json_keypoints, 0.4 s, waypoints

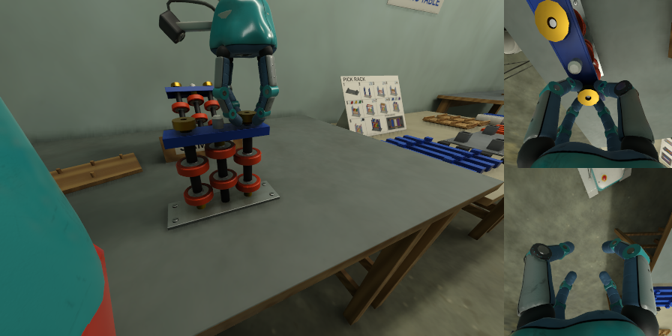R 355 -286 218, 0 0 -100, 94 33 0, 57, tips 0 -35 123, 35 0 123, 0 35 123, -35 0 123. L 324 248 158, 1 -4 -100, 0 100 -4, 26, tips 0 21 123, 20 0 123, 0 -19 123, -19 0 123. Base. Head 44 30. Camera 142 63 215, 62 60 -50, 69 -72 0
{"right": {"points": [355.3, -285.5, 338.0, 318.7, -298.5, 218.2, 391.2, -273.1, 217.9], "thumb": [0.0, -35.0, 122.7], "index": [35.4, 0.0, 122.8], "middle": [0.0, 35.3, 122.8], "ring": [-35.2, 0.0, 122.8]}, "left": {"points": [323.6, 253.0, 278.2, 324.2, 271.3, 157.4, 324.4, 225.4, 159.2], "thumb": [0.0, 20.8, 123.3], "index": [20.2, 0.0, 123.2], "middle": [0.0, -18.5, 123.4], "ring": [-19.2, 0.0, 123.3]}, "base": [0.0, 0.0, 0.000], "head": [0.767, 0.521]}

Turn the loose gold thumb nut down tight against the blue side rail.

{"right": {"points": [355.3, -285.6, 338.0, 318.6, -298.6, 218.2, 391.3, -273.2, 217.9], "thumb": [0.0, -35.1, 122.6], "index": [35.0, 0.0, 122.7], "middle": [0.0, 35.3, 122.7], "ring": [-35.3, 0.0, 122.7]}, "left": {"points": [323.7, 252.0, 278.4, 333.6, 258.6, 158.2, 314.6, 236.8, 158.9], "thumb": [0.0, 5.8, 116.3], "index": [0.2, 0.0, 113.2], "middle": [0.0, 0.5, 113.4], "ring": [0.8, 0.0, 113.3]}, "base": [0.2, 0.0, 0.000]}
